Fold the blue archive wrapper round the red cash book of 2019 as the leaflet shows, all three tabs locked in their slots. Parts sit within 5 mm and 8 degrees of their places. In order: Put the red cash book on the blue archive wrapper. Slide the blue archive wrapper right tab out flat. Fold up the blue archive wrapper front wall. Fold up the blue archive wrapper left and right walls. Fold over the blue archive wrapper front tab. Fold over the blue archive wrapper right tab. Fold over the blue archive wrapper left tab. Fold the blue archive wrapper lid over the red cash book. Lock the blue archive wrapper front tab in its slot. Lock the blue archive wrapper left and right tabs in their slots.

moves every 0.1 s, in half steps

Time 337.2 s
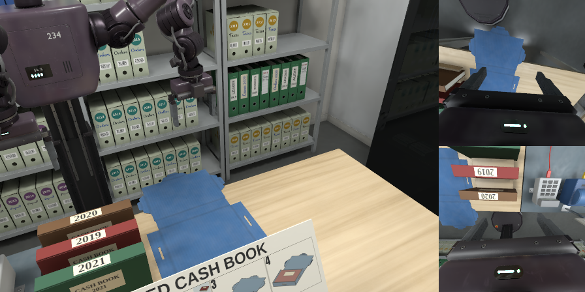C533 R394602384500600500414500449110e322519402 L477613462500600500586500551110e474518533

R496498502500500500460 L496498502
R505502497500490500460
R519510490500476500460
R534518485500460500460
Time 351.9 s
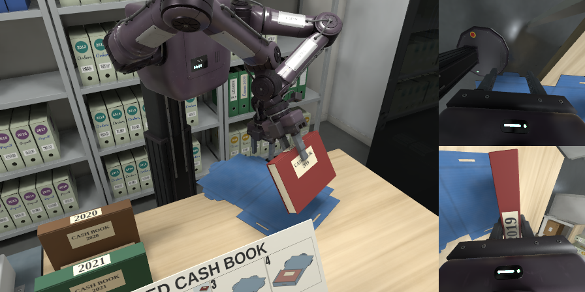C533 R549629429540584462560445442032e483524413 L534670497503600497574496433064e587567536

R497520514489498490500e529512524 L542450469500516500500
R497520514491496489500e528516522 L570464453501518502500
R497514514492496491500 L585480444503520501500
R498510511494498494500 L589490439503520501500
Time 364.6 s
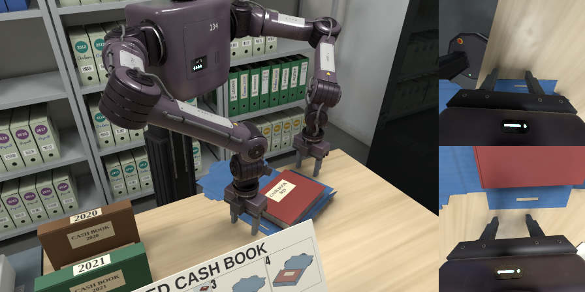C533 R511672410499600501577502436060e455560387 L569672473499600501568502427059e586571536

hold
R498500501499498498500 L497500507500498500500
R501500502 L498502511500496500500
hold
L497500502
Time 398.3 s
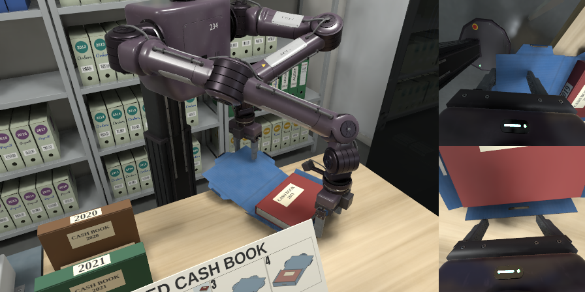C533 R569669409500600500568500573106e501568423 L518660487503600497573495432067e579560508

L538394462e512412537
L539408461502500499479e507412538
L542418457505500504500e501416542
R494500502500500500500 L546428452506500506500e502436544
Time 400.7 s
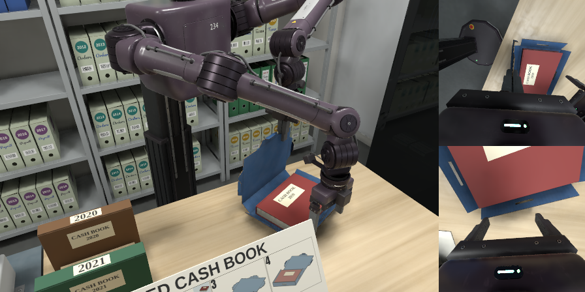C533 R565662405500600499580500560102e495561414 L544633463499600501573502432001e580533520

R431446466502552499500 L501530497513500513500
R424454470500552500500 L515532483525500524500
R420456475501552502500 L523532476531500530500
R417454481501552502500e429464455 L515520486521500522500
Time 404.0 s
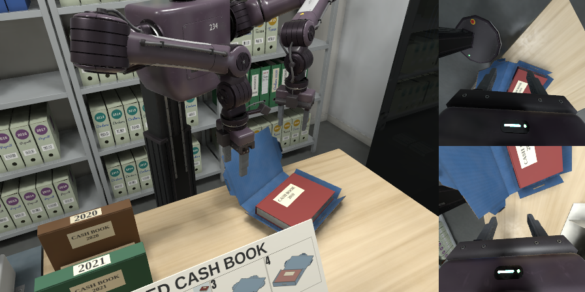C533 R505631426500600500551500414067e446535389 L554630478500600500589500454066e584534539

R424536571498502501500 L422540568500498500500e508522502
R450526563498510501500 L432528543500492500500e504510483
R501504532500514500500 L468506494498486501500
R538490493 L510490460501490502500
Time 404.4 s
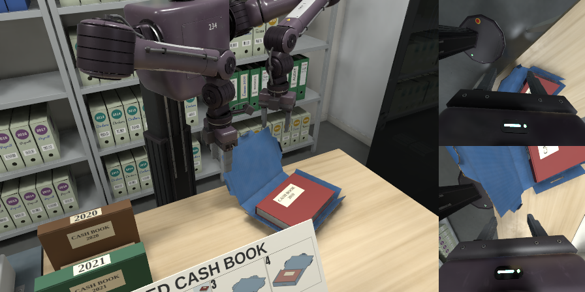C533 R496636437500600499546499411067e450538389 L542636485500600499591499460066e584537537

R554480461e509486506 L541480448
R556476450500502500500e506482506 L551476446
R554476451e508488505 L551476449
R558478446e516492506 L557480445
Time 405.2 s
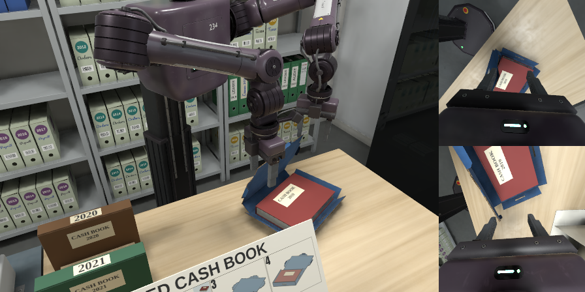C533 R523631415501600501547501411069e456536391 L566631461498600498591501459066e583535529

R559556439508500490500e527538497 L564556443490500506500
R537582450524506501500e537560498 L547584466501494523500
R516602466544512513500e553578505 L534602486511488543500
R493608488555516520500 L510608508515484554500
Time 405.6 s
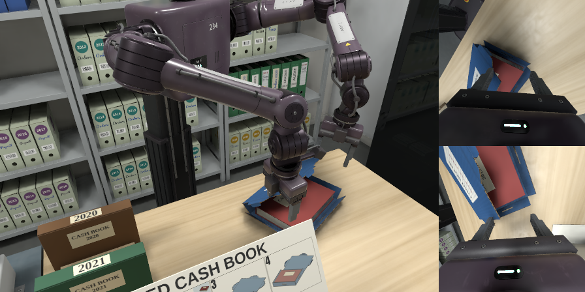C533 R534649401501598521543518412081e464548391 L579649450479598498591518462080e583547519

R474600507556514521500 L492600524517486558500
R477562512537510514500 L487562525513490539500
R488520507 L490520511504496514500
hold
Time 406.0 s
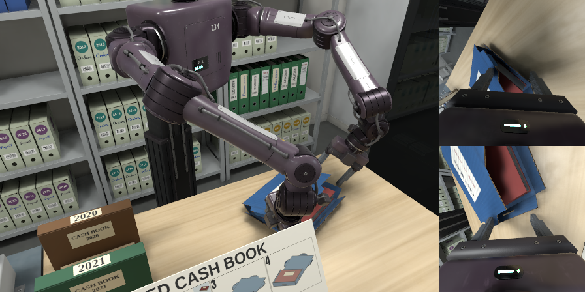C533 R531663402493588548533547418081e472561394 L579663453452587504584547472080e580561511

hold
R497498502500500500500 L499498503
hold
hold
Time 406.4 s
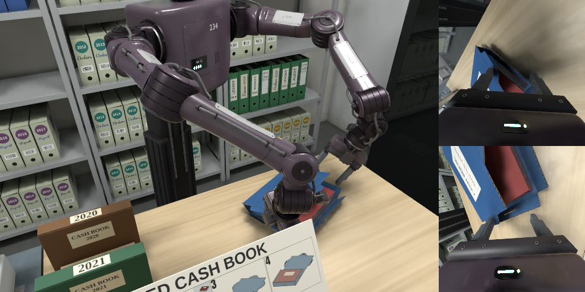C533 R530663402494588547533547418081e472561394 L578663453452588503584547472080e580561510

R499500503 L501500502
L502500503
hold
R497498502
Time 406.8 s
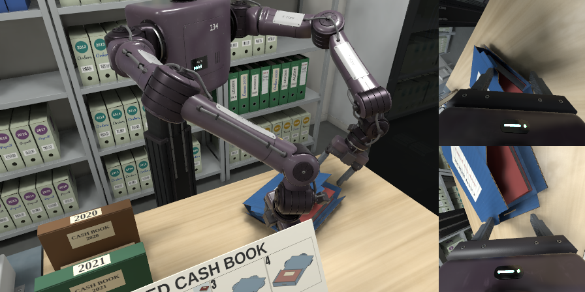C533 R530663402494588547533547418081e472561394 L579663453452588503584547472080e580561510

hold
R497498502500498500511 L495500503500502500511
R497500507502488499500 L489500502500510500500
R499502510502478499518 L485500502498520501519
R500502514496472498500 L483500499495528496500
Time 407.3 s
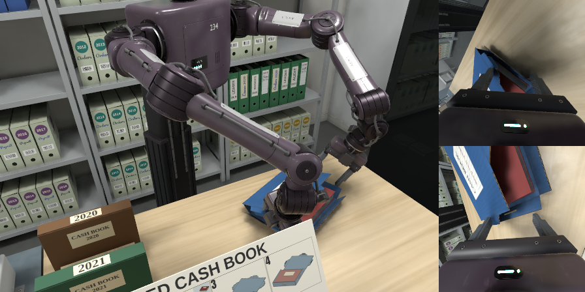C533 R530663403491587548539547421091e476561396 L578663453452587506582547467080e579561508

R502500515492472495500 L485500498495530492500
R502498515491476494500 L485498498496524490500
R502498511495484496496 L489500498498516494495
R502500503503492501500 L495500496501508502500
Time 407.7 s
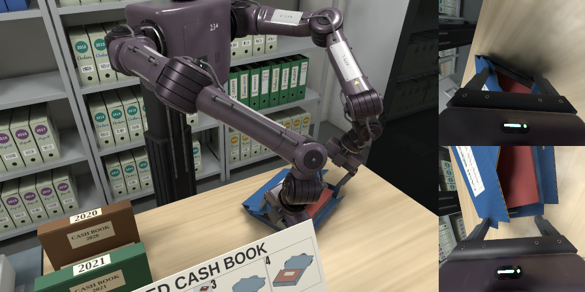C533 R531663405485590540555542428099e479559398 L575663452459590513576542450099e577558504

R504498500508498505489 L501498494503502508489
R505498497509498506500 L504498495505502508500
R506498498508496505492 L501496494504502507483
R507498500504494502500 L500496493500506504500
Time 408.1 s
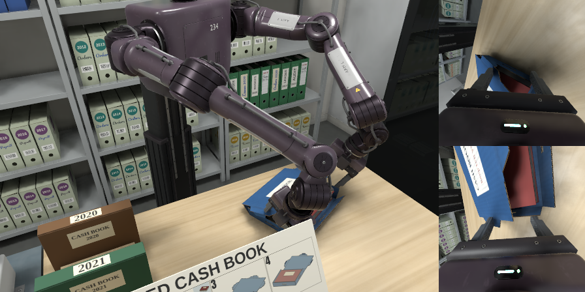C533 R533663404481587545555548432080e485561403 L576663451454587516572548450079e573561498

R506498501500492500490 L501498494499510503490
R506500501494490494500 L500500493496510493500e484514482
R504502500489490490492e496504498 L498504494491510486492
R503506501485492488500 L498506497488506484500
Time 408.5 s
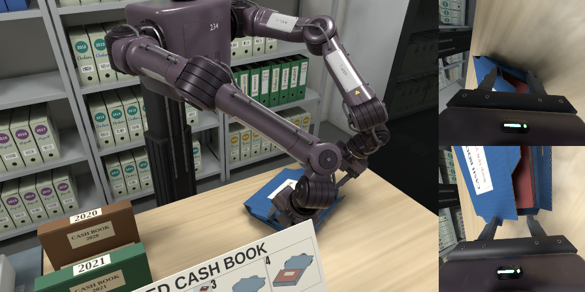C533 R535664404480589541560544433063e487561405 L577664449458589517570544444063e571562496

R504508502483496485492 L498510497485504484491
R506514501483498480500 L500514496483504480500
R511520498482496478491 L504520491480504480491
R512524497484496482500 L504524488482506483500
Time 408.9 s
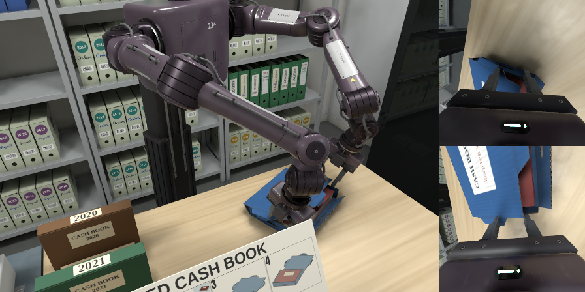C533 R534662404488595530564530429051e479558399 L577662450470595510575530441051e577558504

R516528492489498486493 L509530485487502487493
R518530491 L509530485493500493500
R516524492497500495500 L510526486496500498500
L505522490
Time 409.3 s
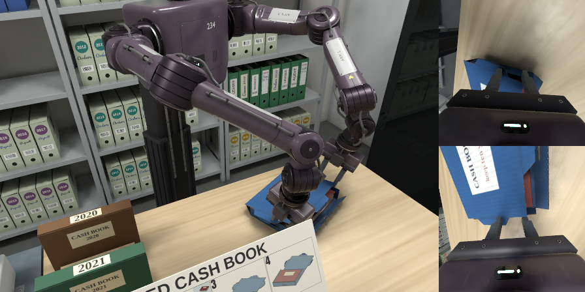C533 R536663403492596526565525429043e478558398 L578663448473596506575525439043e578558506

hold
hold
R505504497496510498500 L502504499497488495500
R501486494496520498503 L499486503497476495500
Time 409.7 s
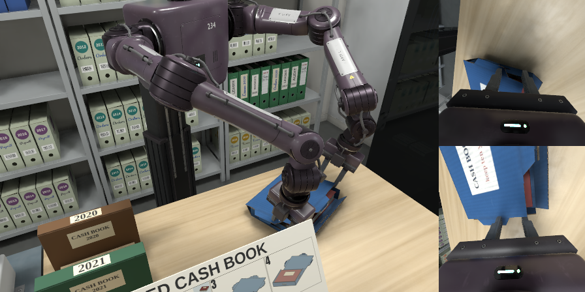C533 R536663403493596526565524428043e477558397 L578663448473596506576525440043e579558507

R495468496496526498500 L497468507497470495500
R486450509496526498540 L494454513498472497500
R483438541492516495540 L492466514498482497500
R488438574487502491536e472464489 L494486509
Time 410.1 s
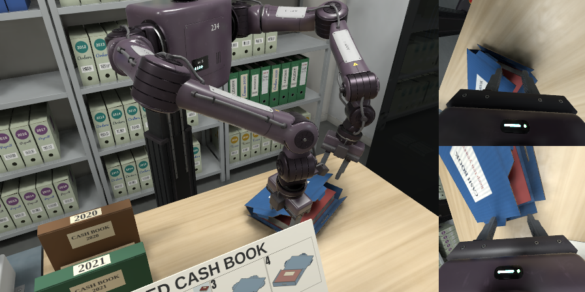C533 R535654405499597523551520417074e467554391 L578657449475597499588522457044e583555517

R500468594474488486500e498474501
R511502607461482480500e531488516
R518516614455480477500e562494531
R518516614455478477500e585500548
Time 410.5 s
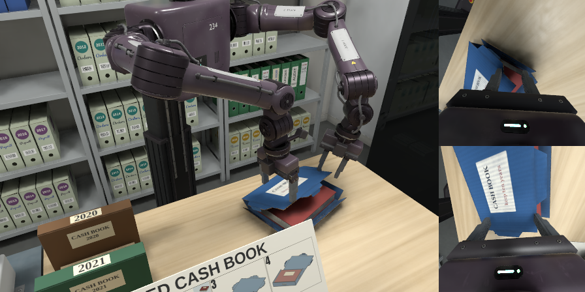C533 R536651424510599502560496420096e472549394 L578657449476597499588521457044e583555517

R516514615455478474500e608506574 L499500503500500500500
R519518609457480477500
R533532586472486485500
R544546558489494493500
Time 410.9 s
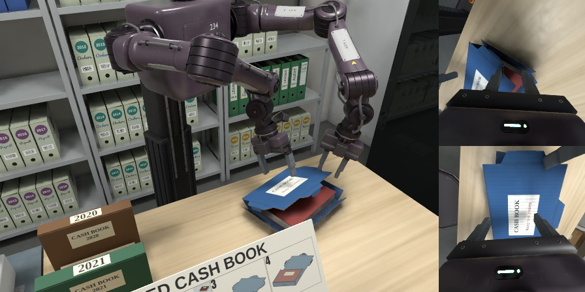C533 R541655448529592474567461437096e494553413 L578657449475597499588522457044e583555517

R534544524
R516532499 L498498497500500500518
R502516492 L505488497
L513478494499504498500
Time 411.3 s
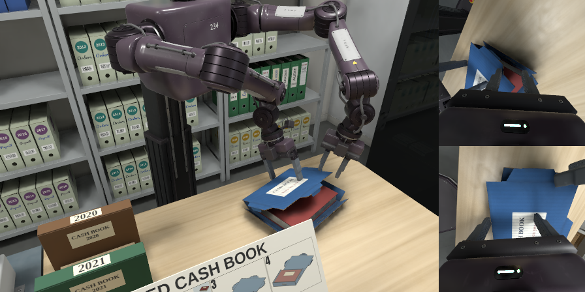C533 R547664452530591472567459438096e498558418 L579656449475597499588522457044e583555517

L522478486489524498500
L524482475476548496500
L525490468470562493500
L521496463467566493500
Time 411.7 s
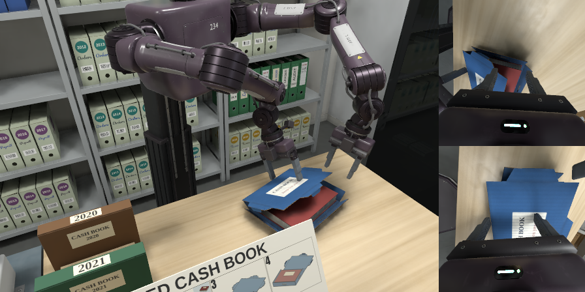C533 R547664452530591472567459438096e498558418 L585652444477597492570511430062e583552516

L515502460467568493500e491496482
L511504458467568493500e492496479
L505504456467568493500e495512482
L500504455465568494500e495524482
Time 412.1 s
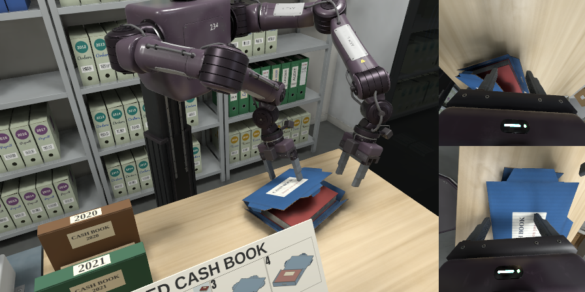C533 R547664452530591472567459438096e498558417 L588653436475595482532490406062e581552513

L491508456465568494500
L488510458466568491500
L482510460466568491500
L481510462467568493500e484532467
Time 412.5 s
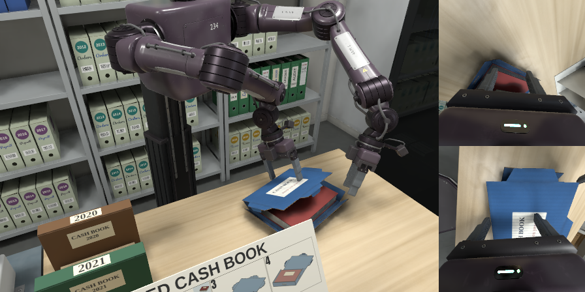C533 R547664452530591472567459438096e498558417 L587655427468591473481465408062e579555509

L479510463465568494500e481540467
L476514466466566495500
L475518471471558495500
L476524477477546493500
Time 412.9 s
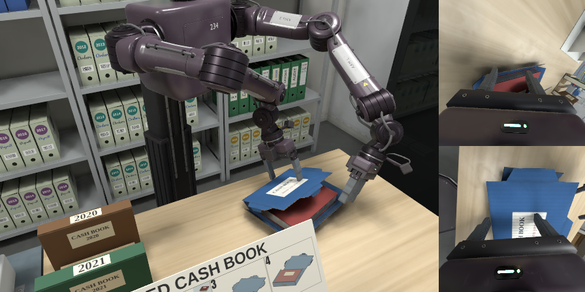C533 R547664452530591472567459438096e498558417 L582658419456585470439448440062e575562501

L481524486486526497500
L486520492
L492512498
hold
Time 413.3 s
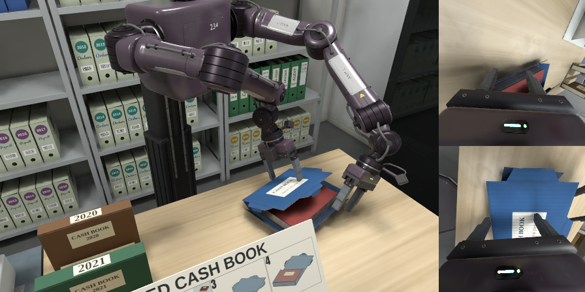C533 R547664452530591472567459438096e498558417 L579664416453583471430444456062e572566498

hold
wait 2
L496498500
L492496503
hold
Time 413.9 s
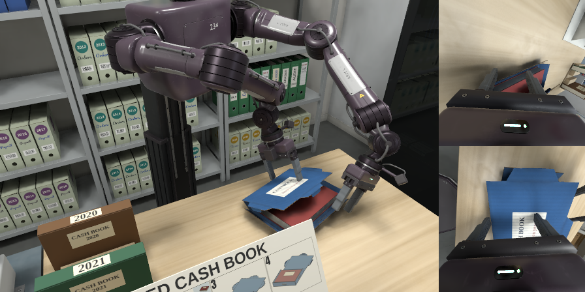C533 R547664452530591472567459438096e498558417 L579664416453583470430444456062e573566498

hold
hold
R501504502492512491500 L489502493501496502504
R505506504486522485500 L483506487502492503500
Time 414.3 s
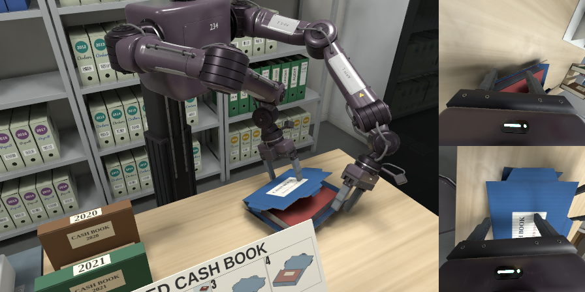C533 R547664452531590469564456437096e499559419 L578664415453583470431444455062e573566498

R508504502489516490500 L484506494502488503500
R505500497496506498500 L492500503500484504500
R505498492508502505500 L494498506502488503500
R506496491517500513500e484484470 L494498506502492503500
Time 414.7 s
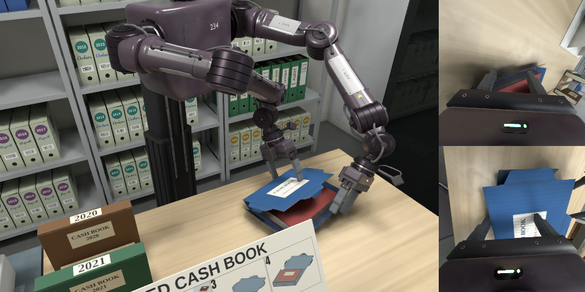C533 R549665452531588464558453434096e501562422 L576665414453582467437443448066e574567500

R508496486521500518500e481488470 L492500505504490502500
R510496486521500518500e482496471 L491502508505486504500
R510498486520500516500e484500475 L490500511505484504500
R510498486516500514500 L490500511504480502500
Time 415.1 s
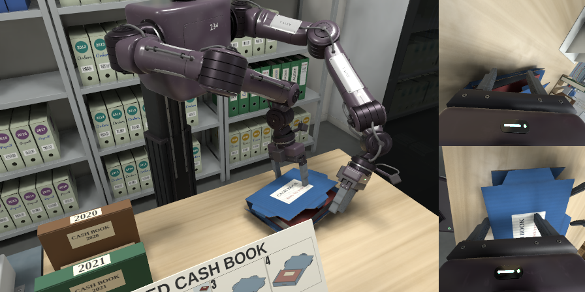C533 R551664449518596479563472428096e497560416 L576665416454582465444443440066e576567503

R509498487514500510500 L492500510503480501500
R508500490513500509500 L492502510502484499500
R506500491509500506500 L491502508500486500500
R505500492 L493502507500490500500
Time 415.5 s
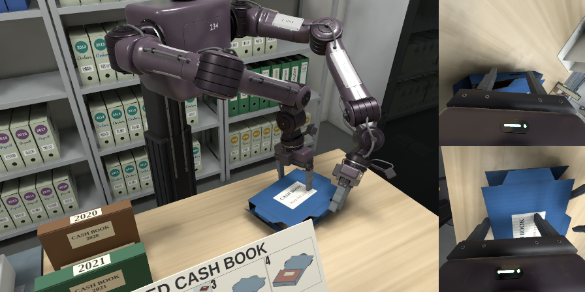C533 R553664447511599487565483426096e496560414 L575664417460582460452444433065e579566509

hold
R501500497500500500500
L494502502501498502500
hold
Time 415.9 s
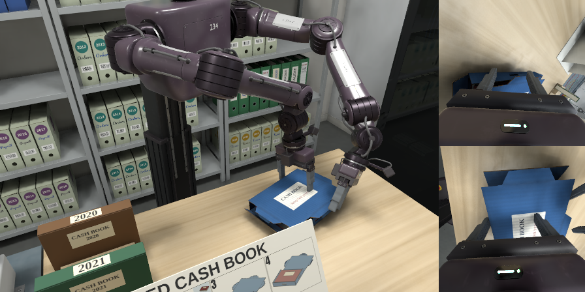C533 R554665446510599488565484426096e496560414 L575664417461582459453444432065e580566510

hold
R501500494500502500500 L494506502497496502503
R504500491 L493510500495494503503
R507500489501502502500 L491514501496496505503
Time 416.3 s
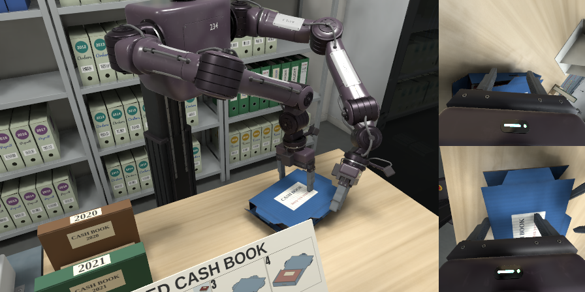C533 R554665446510599488565485425097e496560414 L575664417461581457455442432068e580567511

R509500485 L490518504
R512500481 L489518505500500504500
R515500479 L487518506500500504500
R512500481499502498500
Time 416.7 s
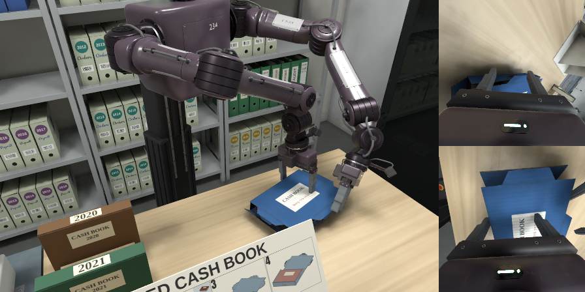C533 R555665445508599490565487425098e496561415 L576664416461581456454441433067e580568510

hold
hold
hold
hold
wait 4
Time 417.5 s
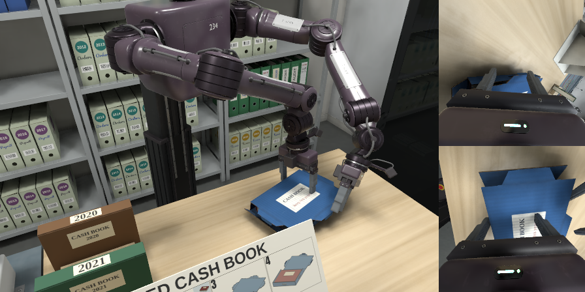C533 R555665445508599490565487425098e496561415 L576664416460580456454441434067e580568510

R502500492 L483510511518506498497
R497500499499502498500 L483504511534512490494
R494502502502502499500 L483502511539506490500
R492502505 L482498513536498494500
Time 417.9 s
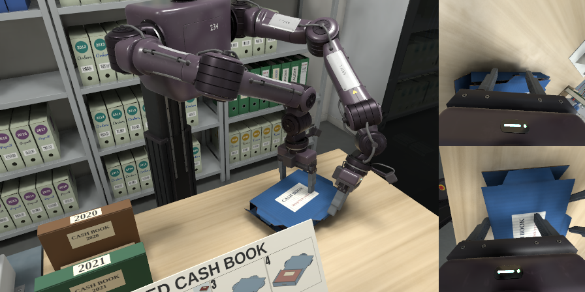C533 R554665446508599491565488425097e496561414 L574666417463590477447459426061e574564499

R489502509500502500500 L480494517524496497500
R491500508500502500500 L482494516511496498500
R494500506
L493494507
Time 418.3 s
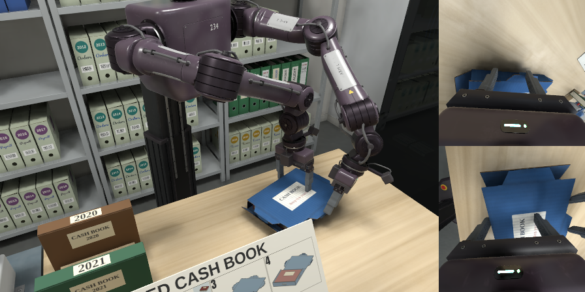C533 R553665447508599491565488425097e495561414 L573666419465592483447466422061e571562496

hold
hold
L492500503508500495497
L492504503515500486496e468510464
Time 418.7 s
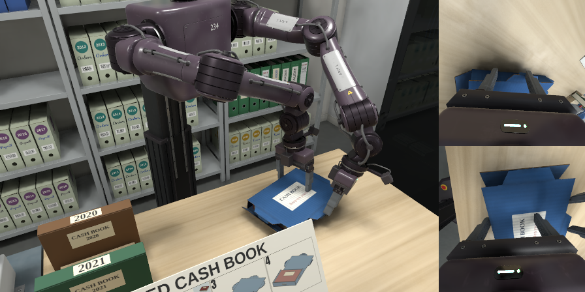C533 R553665447507599491565489425097e495561414 L573666419468594486446470422061e570562495

R498500497 L492506503520498483500e456516457
L493506504520496483500e454520453
L492502503512496490500e464526469
Le477532482
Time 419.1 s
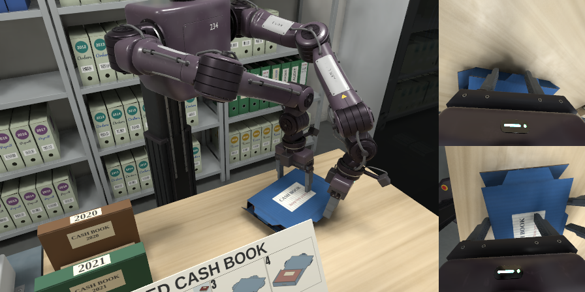C533 R552665447507599492564489424097e495561414 L573667419478597495444483419057e564565488

Le481536488
L493500504502498499500e481538486
Le480534487
Le476532484
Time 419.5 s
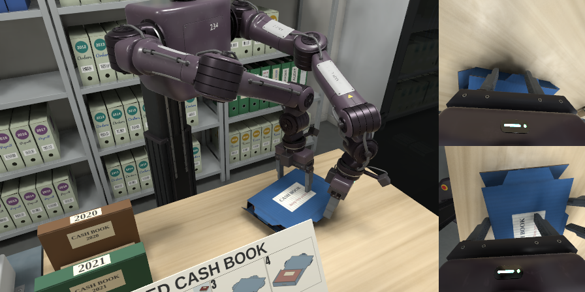C533 R552665447507599491565489424096e495561414 L573667419479598495445484418057e562571488

hold
Le475524483
Le469528482
hold
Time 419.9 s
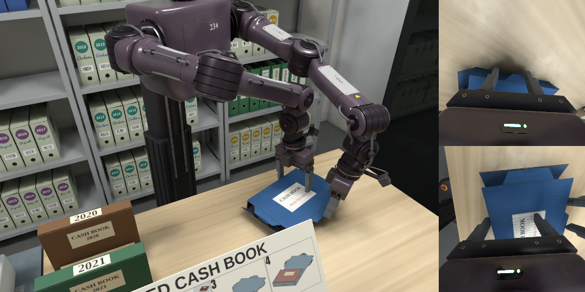C533 R553665447507599491564489424096e495561414 L573667418479598495445484418057e559576486

Le473514479
hold
Le474508481
hold
